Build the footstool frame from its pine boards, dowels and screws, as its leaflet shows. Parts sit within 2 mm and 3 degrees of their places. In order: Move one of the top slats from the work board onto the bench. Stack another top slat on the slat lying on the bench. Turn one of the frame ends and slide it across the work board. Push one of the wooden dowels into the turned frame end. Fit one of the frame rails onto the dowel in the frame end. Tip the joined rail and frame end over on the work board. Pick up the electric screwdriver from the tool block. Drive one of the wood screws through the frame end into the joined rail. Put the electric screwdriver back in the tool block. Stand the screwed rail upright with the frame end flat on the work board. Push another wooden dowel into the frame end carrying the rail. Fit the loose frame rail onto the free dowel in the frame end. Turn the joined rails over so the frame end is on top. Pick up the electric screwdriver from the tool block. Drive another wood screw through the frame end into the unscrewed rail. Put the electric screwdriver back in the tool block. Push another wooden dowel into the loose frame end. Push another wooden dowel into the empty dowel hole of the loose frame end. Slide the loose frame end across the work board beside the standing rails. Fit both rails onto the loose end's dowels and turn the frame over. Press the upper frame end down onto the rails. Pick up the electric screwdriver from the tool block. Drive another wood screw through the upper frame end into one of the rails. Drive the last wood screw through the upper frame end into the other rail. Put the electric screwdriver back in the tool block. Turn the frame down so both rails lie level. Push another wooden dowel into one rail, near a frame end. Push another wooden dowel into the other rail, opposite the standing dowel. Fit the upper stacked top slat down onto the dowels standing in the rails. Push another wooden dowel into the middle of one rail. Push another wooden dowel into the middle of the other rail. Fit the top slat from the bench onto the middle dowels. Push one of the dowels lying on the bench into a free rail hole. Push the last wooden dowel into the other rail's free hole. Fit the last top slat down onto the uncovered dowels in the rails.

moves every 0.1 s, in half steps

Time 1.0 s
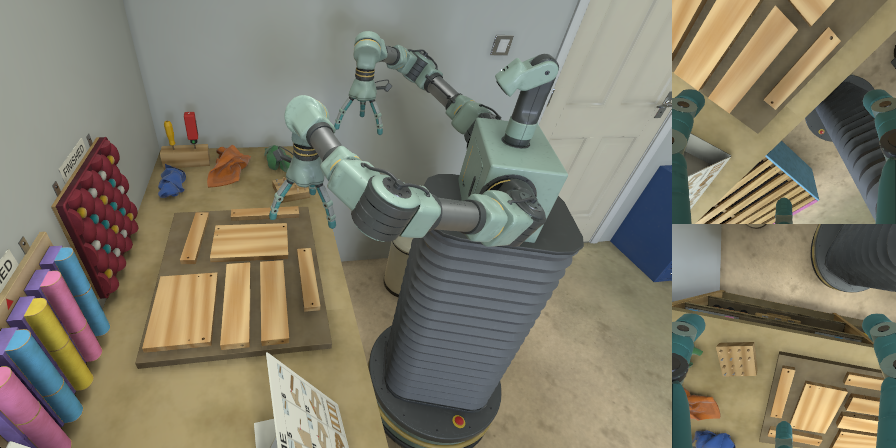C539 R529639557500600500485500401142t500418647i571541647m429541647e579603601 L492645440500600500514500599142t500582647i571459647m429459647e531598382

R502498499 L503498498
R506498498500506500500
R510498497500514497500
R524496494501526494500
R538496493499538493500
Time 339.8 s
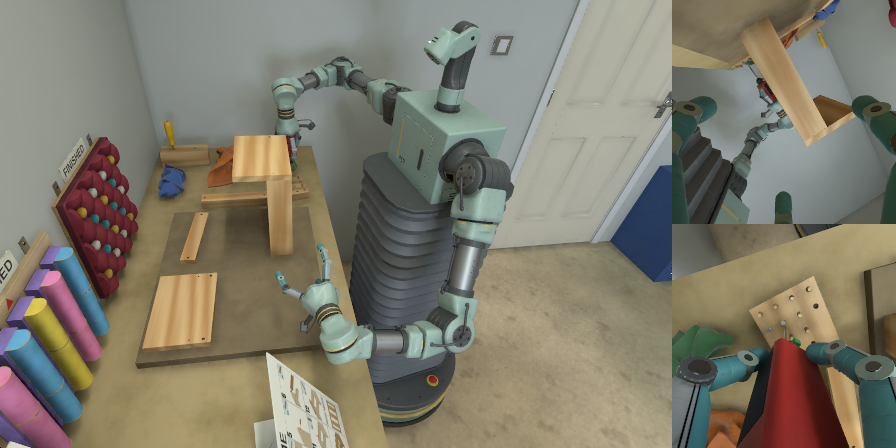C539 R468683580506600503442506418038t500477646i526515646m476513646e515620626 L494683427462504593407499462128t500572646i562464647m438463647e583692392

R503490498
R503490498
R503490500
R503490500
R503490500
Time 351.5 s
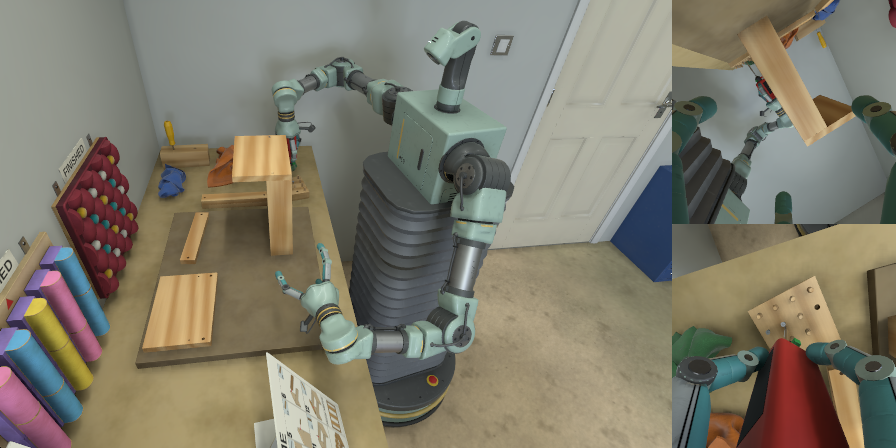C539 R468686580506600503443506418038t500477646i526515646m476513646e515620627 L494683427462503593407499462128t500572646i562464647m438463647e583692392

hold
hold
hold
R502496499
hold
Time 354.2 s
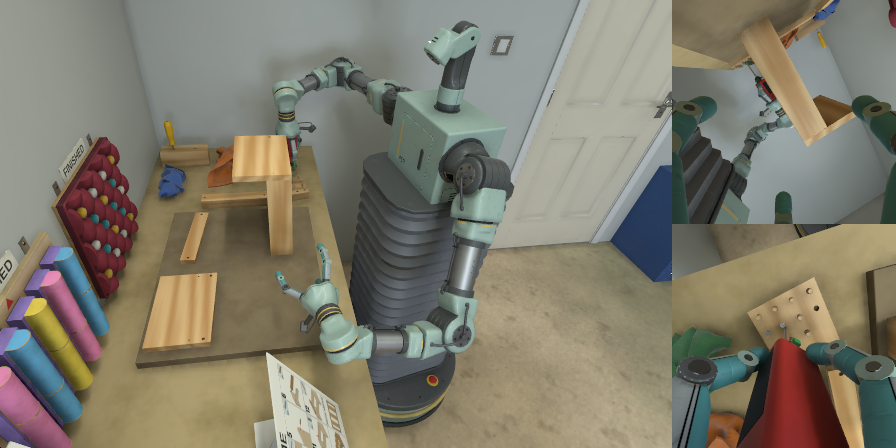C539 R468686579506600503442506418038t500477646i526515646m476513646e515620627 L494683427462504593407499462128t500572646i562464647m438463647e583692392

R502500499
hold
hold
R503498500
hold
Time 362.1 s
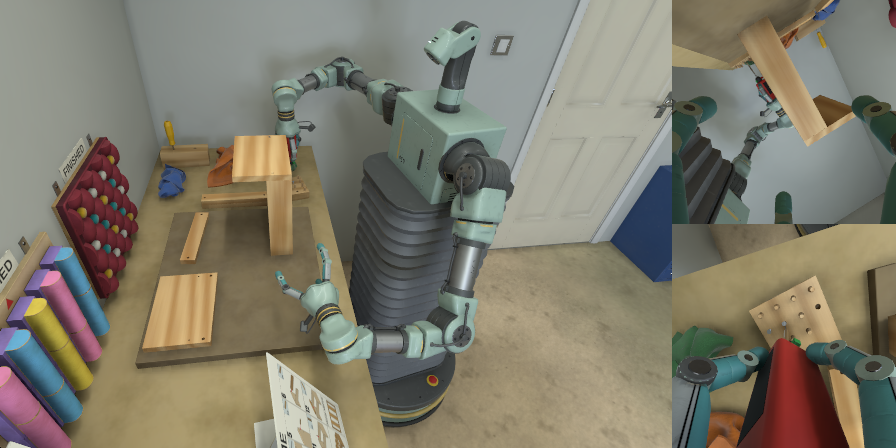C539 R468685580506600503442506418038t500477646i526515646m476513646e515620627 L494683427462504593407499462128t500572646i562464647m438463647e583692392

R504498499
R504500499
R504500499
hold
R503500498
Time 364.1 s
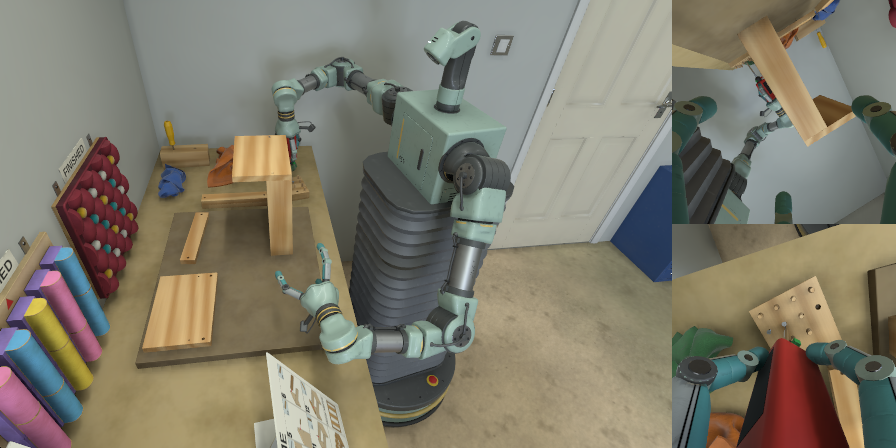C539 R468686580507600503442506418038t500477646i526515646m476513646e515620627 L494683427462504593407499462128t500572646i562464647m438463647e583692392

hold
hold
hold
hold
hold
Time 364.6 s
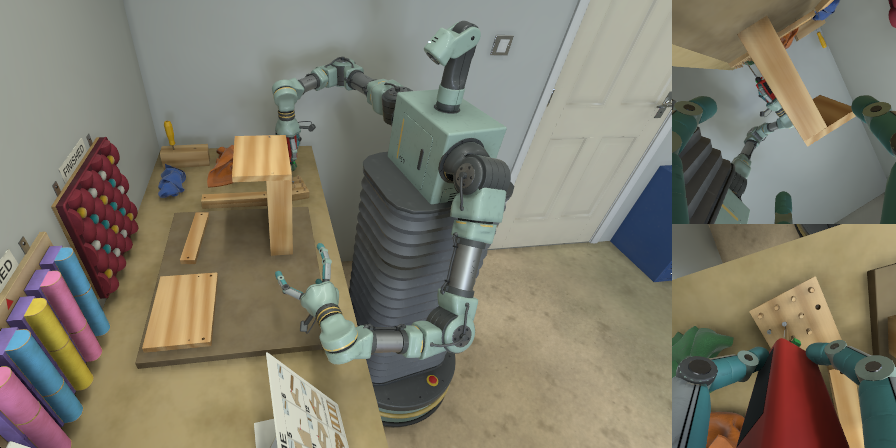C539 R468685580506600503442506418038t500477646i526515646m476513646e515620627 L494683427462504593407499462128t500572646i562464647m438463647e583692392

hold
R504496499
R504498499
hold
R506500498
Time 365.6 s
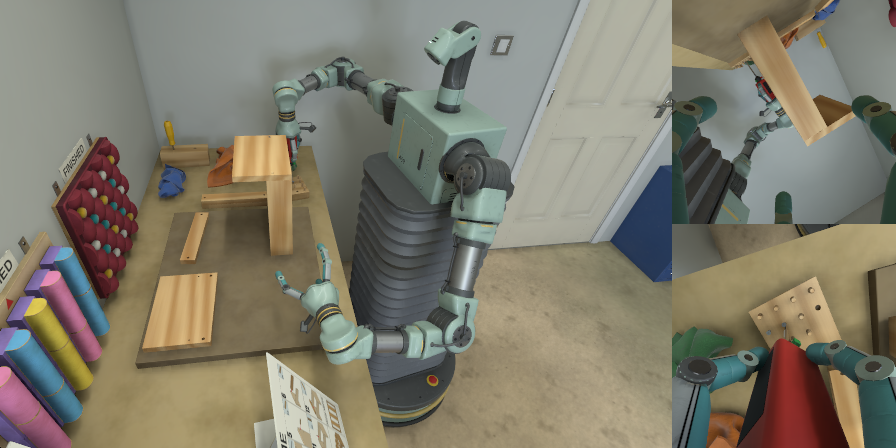C539 R468686580506600503442506418038t500477646i526515646m475513646e516620627 L494683427462503593407499462128t500572646i562464647m438463647e583692392

R502498499
hold
hold
R503498500
hold
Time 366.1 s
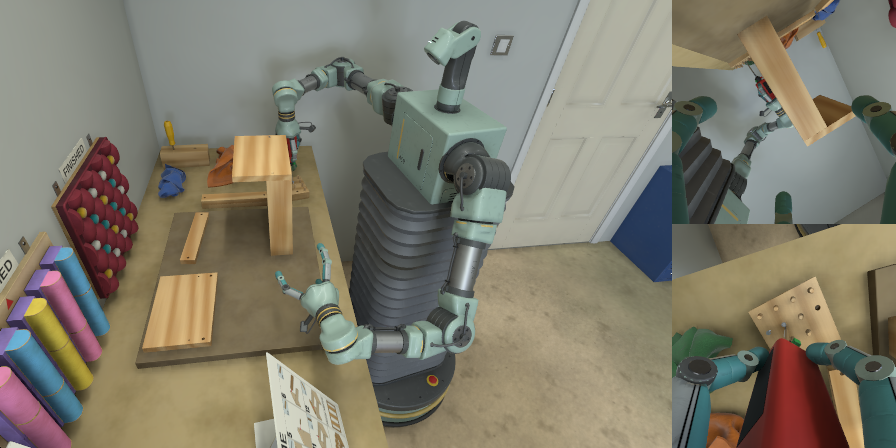C539 R468686580506600503443506418038t500477646i526515646m476513646e515620627 L494683427462503593407499462128t500572646i562464647m438463647e583692392

hold
hold
R503496500
R503494500
hold
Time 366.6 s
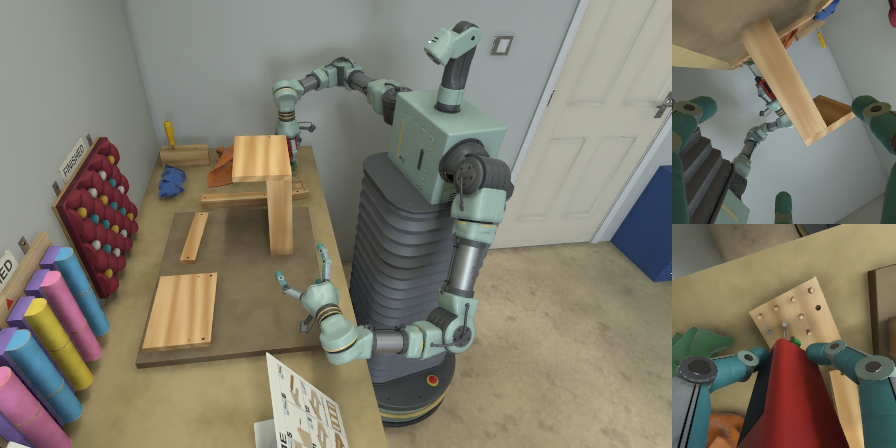C539 R468686580506600503442506418038t500477646i526515646m476513646e515620627 L494683427462503593407499462128t500572646i562464647m438463647e583692392

R503492498
R503490498
hold
hold
R503494498
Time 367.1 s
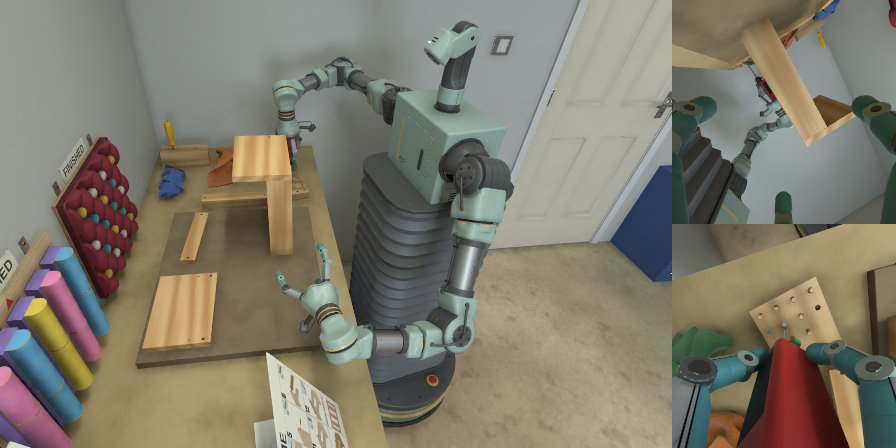C539 R468685580506600503442506418038t500477646i526515646m476513646e516620627 L494683427462504593407499462128t500572646i562464647m438463647e583692392

hold
R503496498
hold
hold
hold
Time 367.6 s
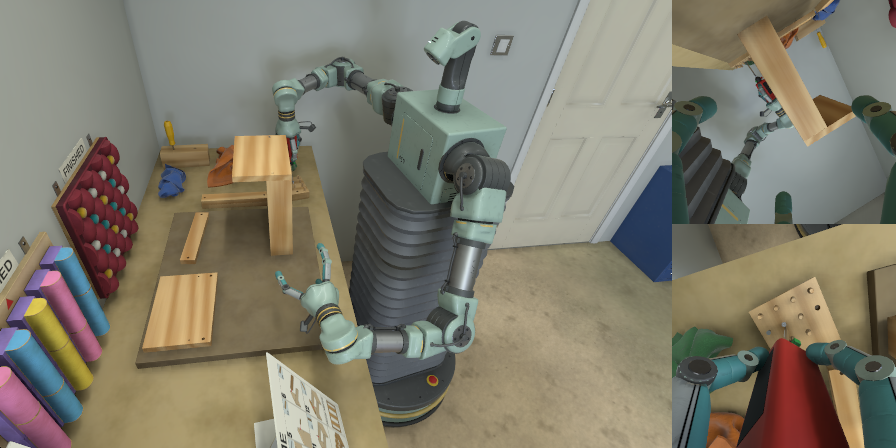C539 R468685580506600503442506418038t500477646i526515646m476513646e515620627 L494683427462504593407499462128t500572646i562464647m438463647e583692392

R504496499
R504498499
R506500498
hold
R503500498
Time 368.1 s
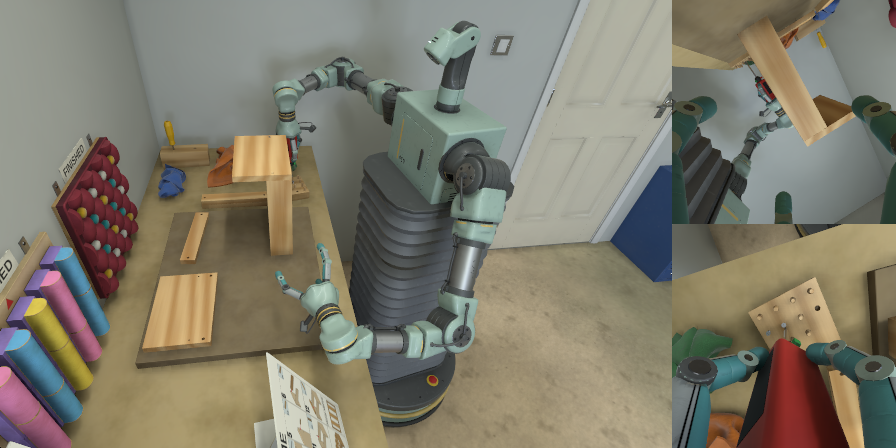C539 R469686580506600503442506418038t500477646i526515646m475513646e516620627 L494683427462504593407499462128t500572646i562464647m438463647e583692392

hold
hold
R504498499
hold
R503498500
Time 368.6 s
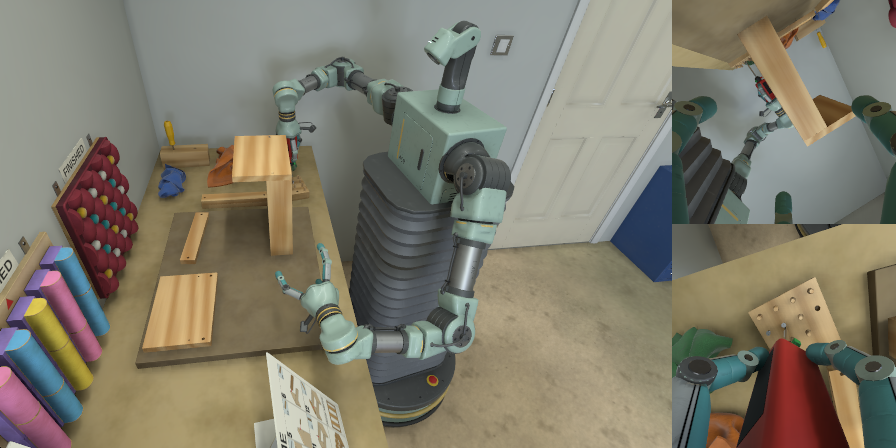C539 R469686580506600503442506418038t500477646i526515646m475513646e515620627 L494683427462504593407499462128t500572646i562464647m438463647e583692392

hold
hold
hold
hold
hold
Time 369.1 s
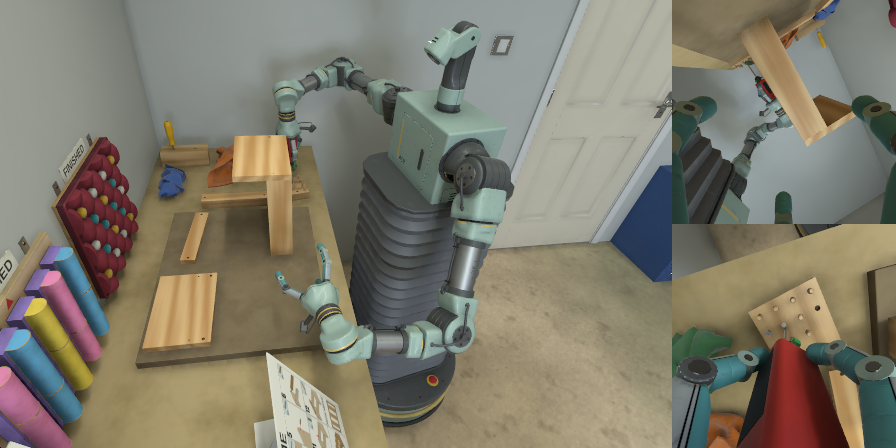C539 R468686580506600503442506418038t500477646i526515646m475513646e515620627 L494683427462503593407499462128t500572646i562464647m438463647e583692392

R503496500
R502494499
hold
R502492499
R503490498
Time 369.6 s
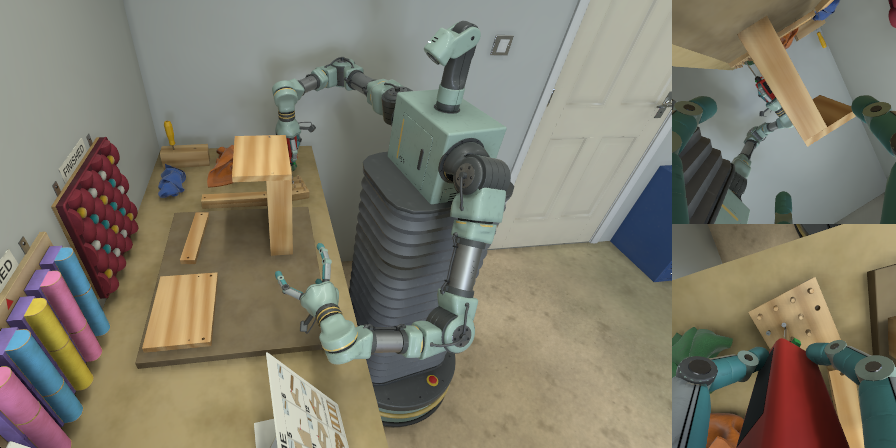C539 R468686580506600503442506418038t500477646i526515646m476513646e515620627 L494683427462504593407499462128t500572646i562464647m438463647e583692392

hold
R505492496
R504494495
hold
hold
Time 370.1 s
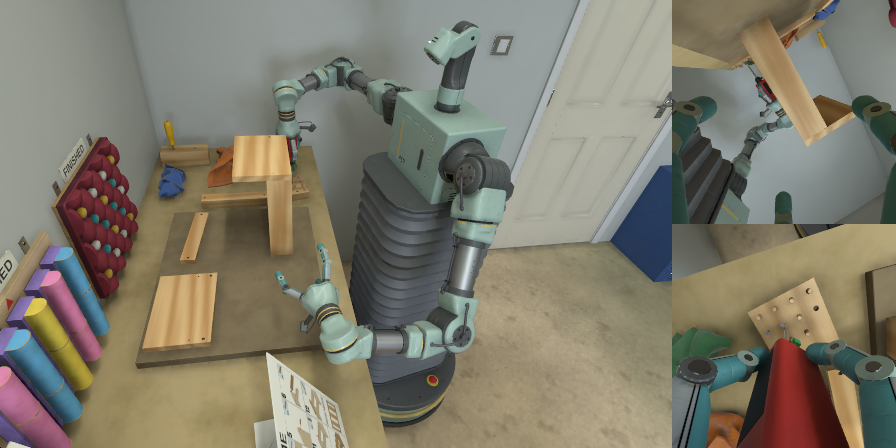C539 R469685579506600503442506418038t500477646i526515646m476513646e515620627 L494683427462504593407499462128t500572646i562464647m438463647e583692392

R503496498
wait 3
R502498499
R502500499
hold
R504500499
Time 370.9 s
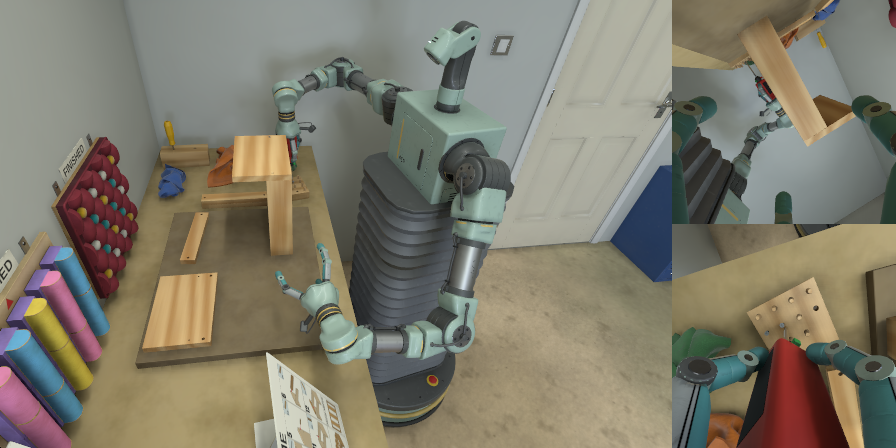C539 R468686579506600503442506418038t500477646i526515646m476513646e515620627 L494683427462504593407499462128t500572646i562464647m438463647e583692392

hold
hold
hold
R502498499
hold
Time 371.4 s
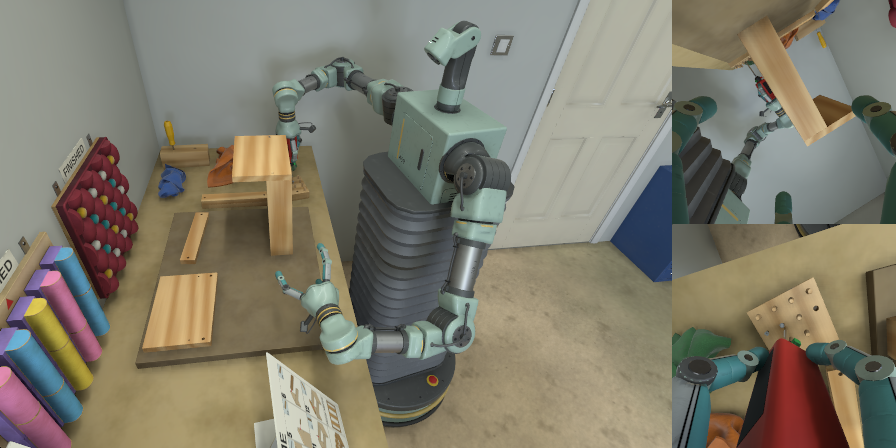C539 R469686579506600503442506418038t500477646i526515646m476513646e515620627 L494683426462503593407499462128t500572646i562464647m438463647e583692392

hold
hold
hold
hold
hold
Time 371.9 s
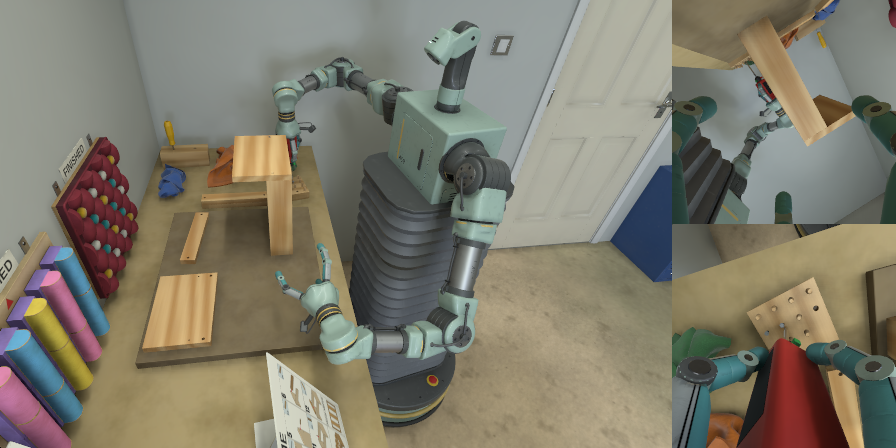C539 R468686579506600503442506418038t500477646i526515646m476513646e515620626 L494683427462503593407499462128t500572646i562464647m438463647e583692392

R504496499
R504494499
hold
R502492499
R502490499
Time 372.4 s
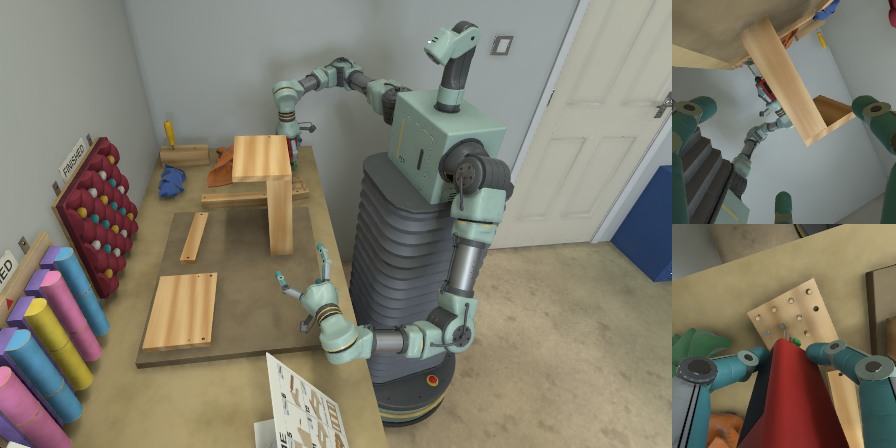C539 R469686579506600503443506418038t500477646i526515646m476513646e515620627 L494683427462504593407499462128t500572646i562464647m438463647e583692392

hold
hold
R500496497
hold
hold
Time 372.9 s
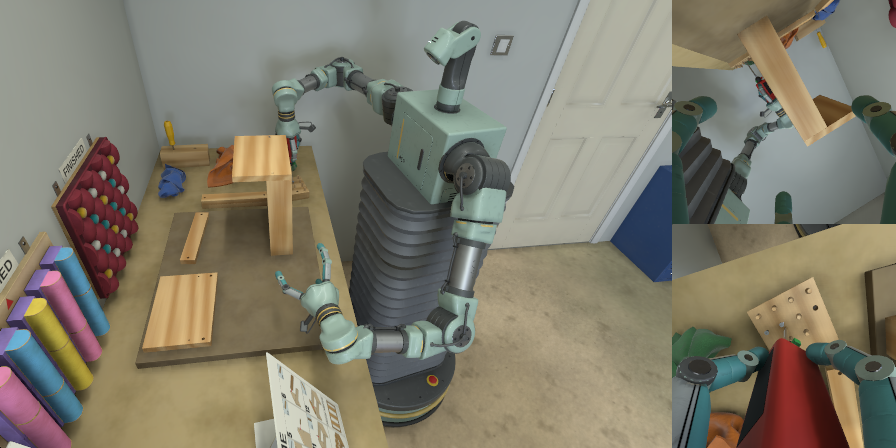C539 R468685579506600503443506418038t500477646i526515646m476513646e515620626 L494683427462504593407499462128t500572646i562464647m438463647e583692392

hold
R503494500
hold
R503496500
R503498498
R503500498
R503500498
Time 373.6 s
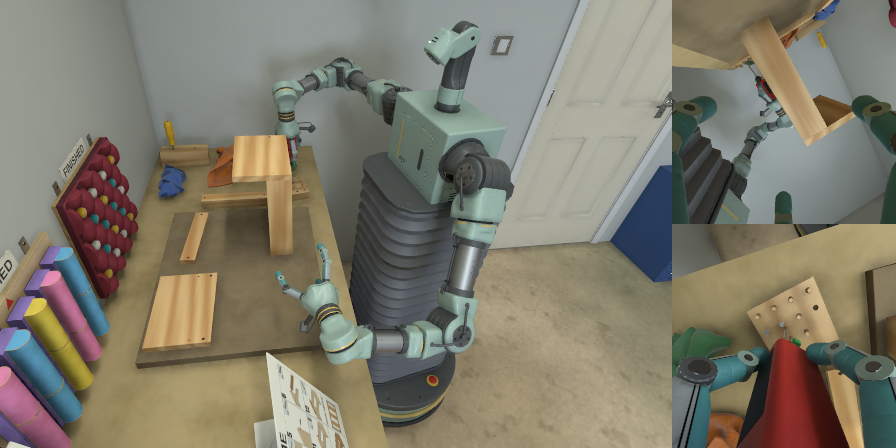C539 R468686579506600503442506418038t500477646i526515646m476513646e515620626 L494683427462504593407499462128t500572646i562464647m438463647e583692392

hold
R503500498
hold
R503498500
R503498500
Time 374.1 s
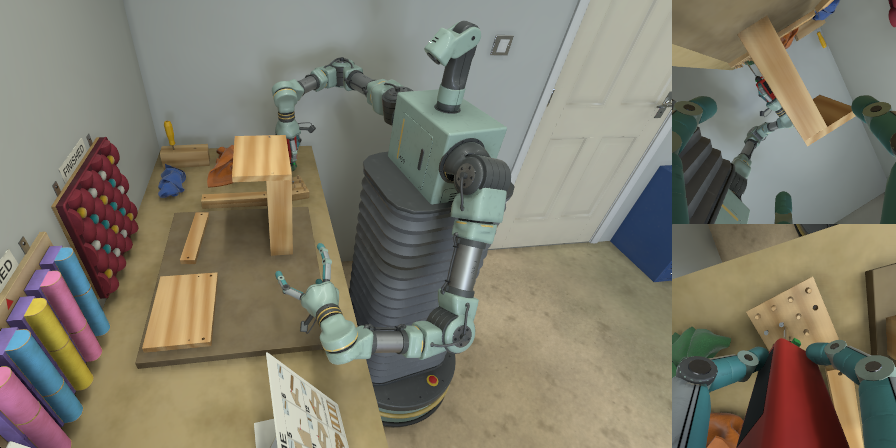C539 R468686579506600503443506418038t500477646i526515646m476513646e515620626 L494683426462503593407499462128t500572646i562464647m438463647e583692392

hold
hold
hold
hold
hold
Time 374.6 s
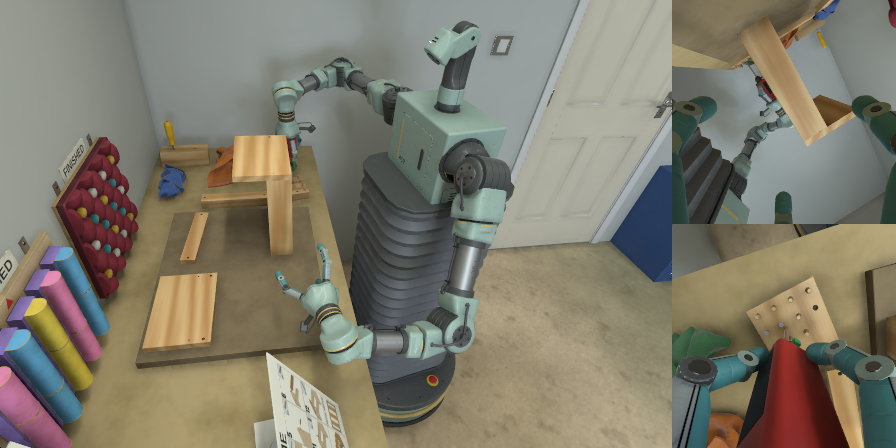C539 R468686579506600503443506418038t500477646i526515646m476513646e515620626 L494683426462503593407499462128t500572646i562464647m438463647e583692392

hold
R502496499
R502494499
hold
R502492499
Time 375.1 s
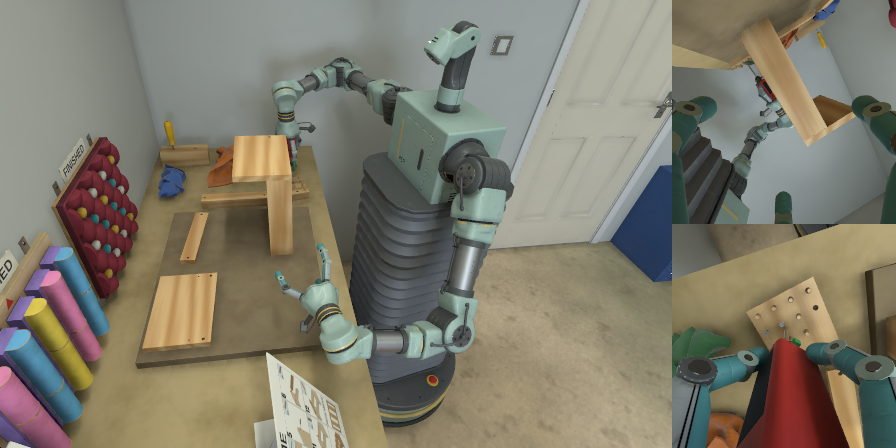C539 R468686579507600503442506418038t500477646i526515646m476513646e515620626 L494683427462504593407499462128t500572646i562464647m438463647e583692392

hold
R502492499
hold
R500494500
R500494500
hold
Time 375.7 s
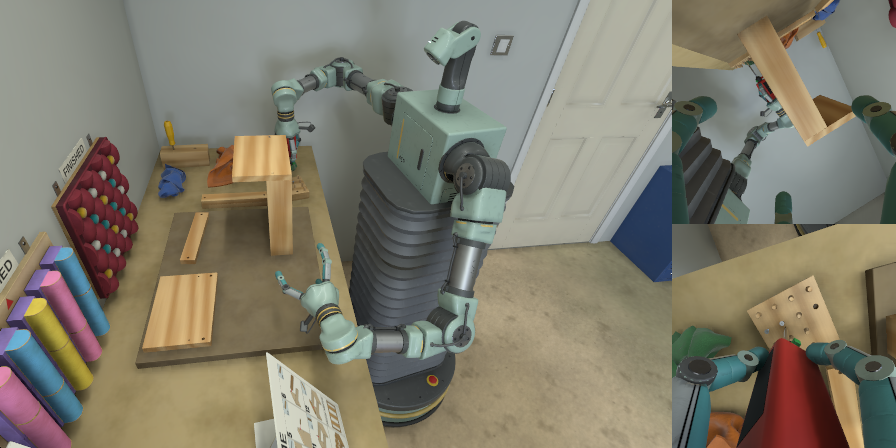C539 R468685579506600503442506418038t500477646i526515646m476513646e515620626 L494683427462504593407499462128t500572646i562464647m438463647e583692392

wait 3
R503496500
R503498500
R503500500
R504500499
R503500498
hold
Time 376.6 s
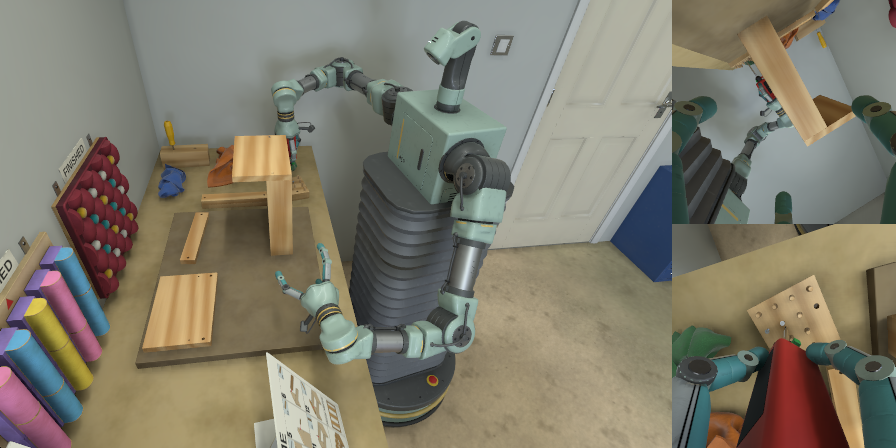C539 R468686579506600503442506418038t500477646i526515646m476513646e515620626 L494683427462504593407499462128t500572646i562464647m438463647e583692392

hold
hold
hold
R503498500
hold
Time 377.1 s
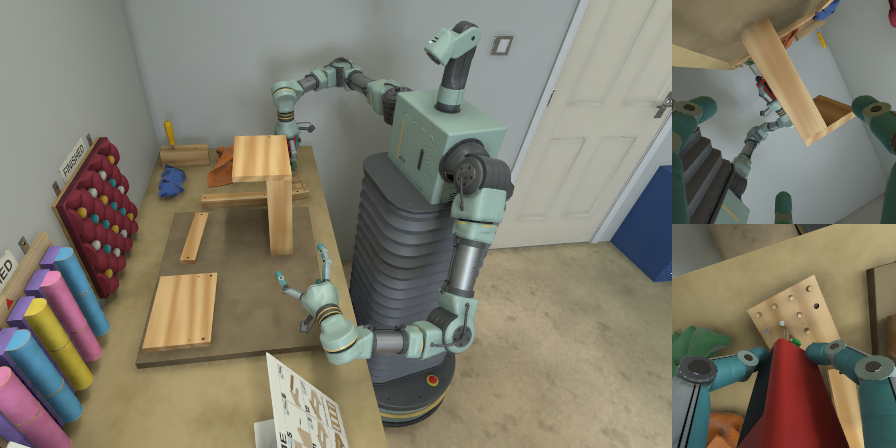C539 R468686579506600503442506418038t500477646i526515646m475513646e514621626 L494683427462503593407499462128t500572646i562464647m438463647e583692392

hold
hold
hold
hold
R504496499
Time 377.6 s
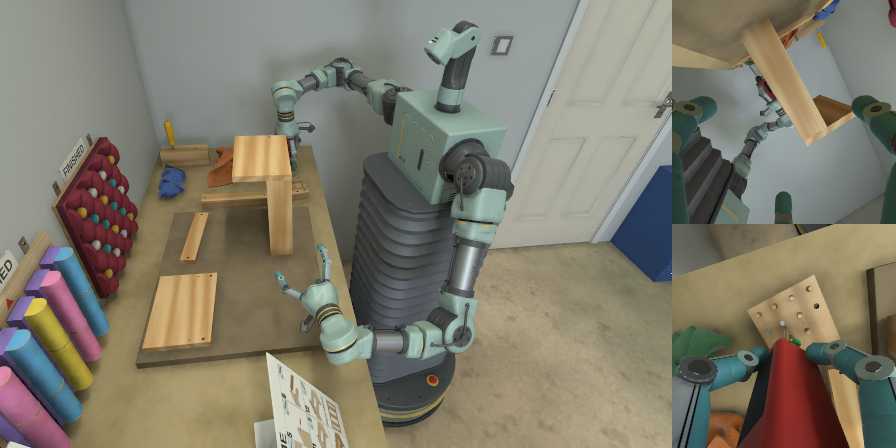C539 R468686579506600503442506418038t500477646i526515646m476513646e515620626 L494683427462503593407499462128t500572646i562464647m438463647e583692392

hold
R503494498
R502492499
hold
hold
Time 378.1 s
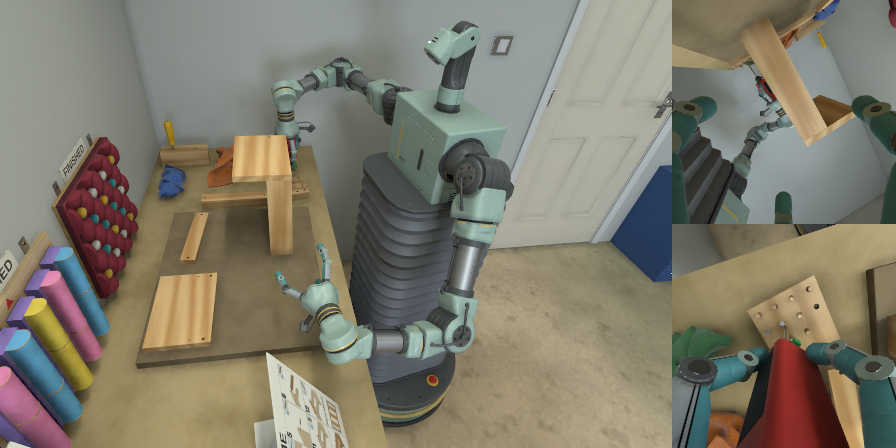C539 R468686579506600503442506418038t500477646i526515646m476513646e515620626 L494683427462504593407499462128t500572646i562464647m438463647e583692392

R503492500
hold
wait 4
R503496498
R503498498
hold
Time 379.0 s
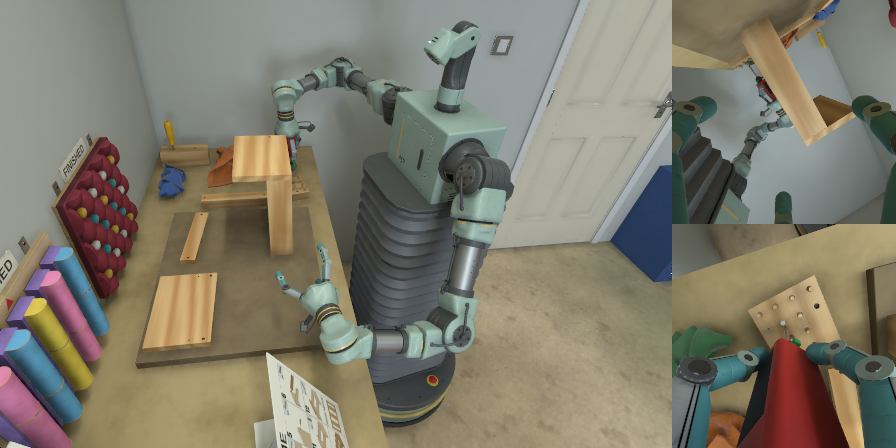C539 R468685580506600503442506418038t500477646i526515646m476513646e515620626 L494683427462504593407499462128t500572646i562464647m438463647e583692392

R502500499
R503500500
R503500500
R504500499
hold
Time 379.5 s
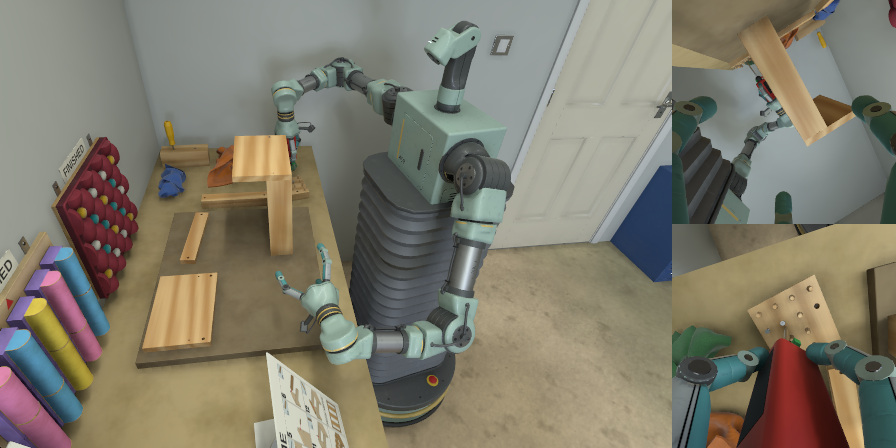C539 R468686580506600503442506418038t500477646i526515646m476513646e515620626 L494683426462503593407499462128t500572646i562464647m438463647e583692392

hold
R503498500
hold
hold
hold
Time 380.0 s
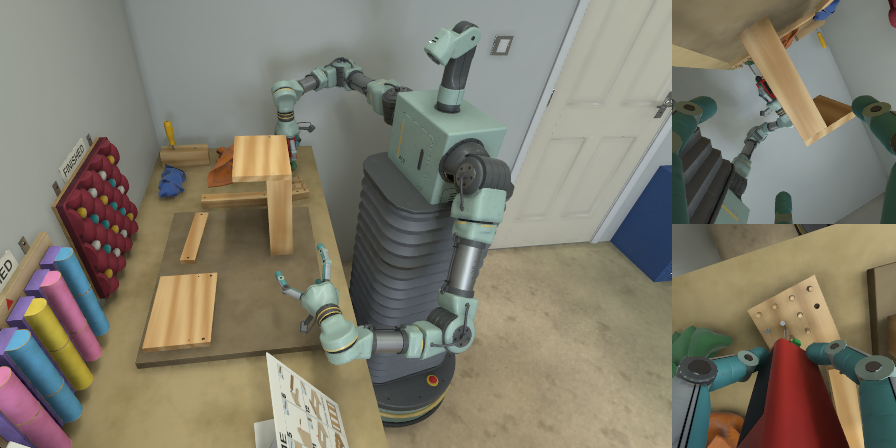C539 R468686580506600503443506418038t500477646i526515646m476513646e515620626 L494683426462503593407499462128t500572646i562464647m438463647e583692392

hold
hold
hold
R502496499
R502494499
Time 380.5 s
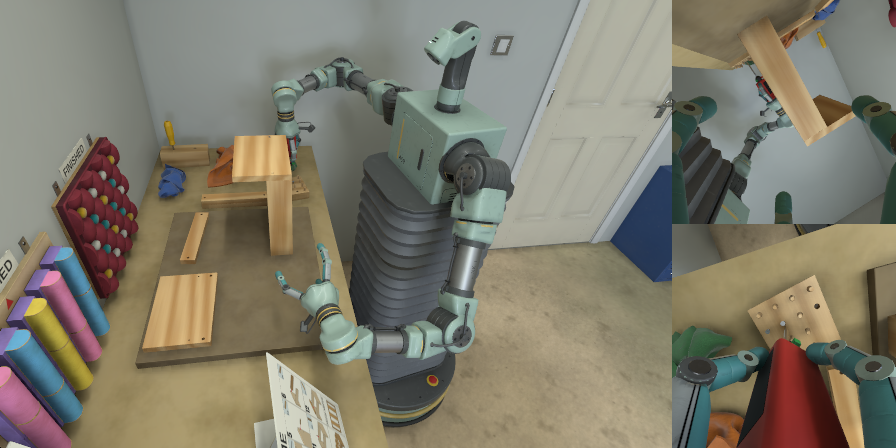C539 R468686580506600503442506418038t500477646i526515646m476513646e515620626 L494683427462503593407499462128t500572646i562464647m438463647e583692392

hold
R502492499
hold
hold
R503492500
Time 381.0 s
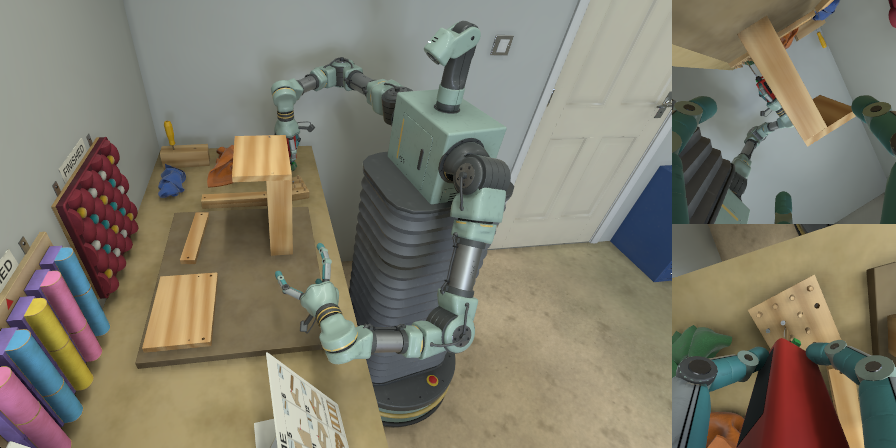C539 R467686580507600503442506418038t500477646i526515646m476513646e515620626 L494683427462504593407499462128t500572646i562464647m438463647e583692392

hold
hold
R503496500
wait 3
R503496498
R503498498
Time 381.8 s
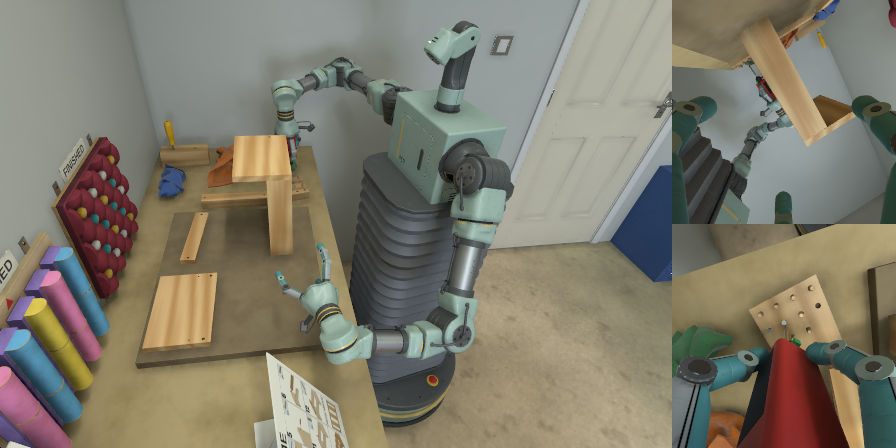C539 R467686580506600503442506418038t500477646i526515646m476513646e515620627 L494683427462504593407499462128t500572646i562464647m438463647e583692392

hold
R504500499
hold
R504500499
hold
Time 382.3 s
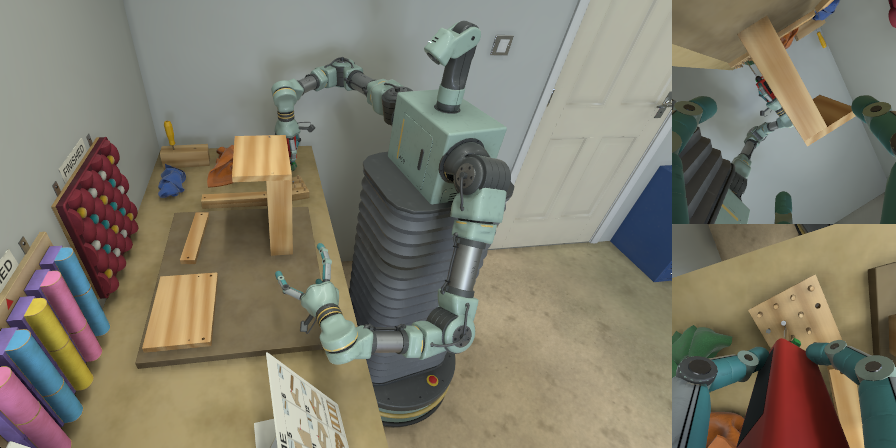C539 R468686580506600503442506418038t500477646i526515646m476513646e515620627 L494683427462503593407499462128t500572646i562464647m438463647e583692392

hold
hold
R503498500
hold
hold
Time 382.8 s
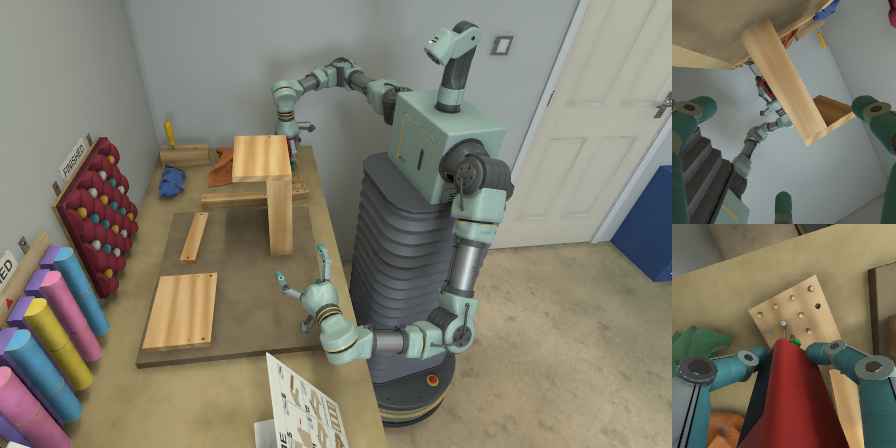C539 R468686580506600503443506418038t500477646i526515646m476513646e515620627 L494683426462503593407499462128t500572646i562464647m438463647e583692392

hold
hold
hold
R502496499
R502494499
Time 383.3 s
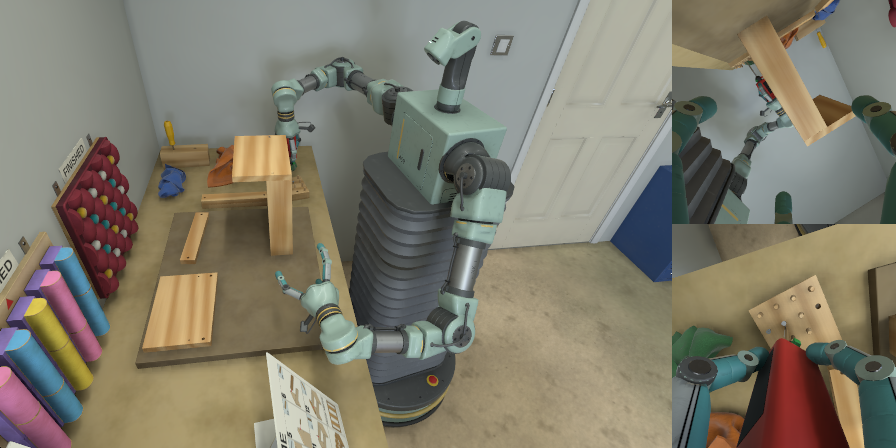C539 R468686580506600503442506418038t500477646i526515646m476513646e515620627 L494683427462503593407499462128t500572646i562464647m438463647e583692392

hold
R502492499
hold
R504492499
hold
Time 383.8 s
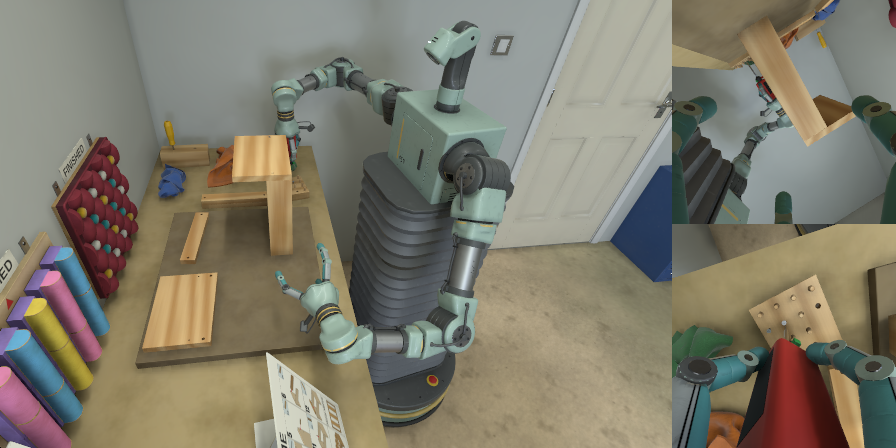C539 R468686580506600503442506418038t500477646i526515646m476513646e515620627 L494683427462504593407499462128t500572646i562464647m438463647e583692392

hold
R503494500
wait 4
R503496498
R503498498
R503500498
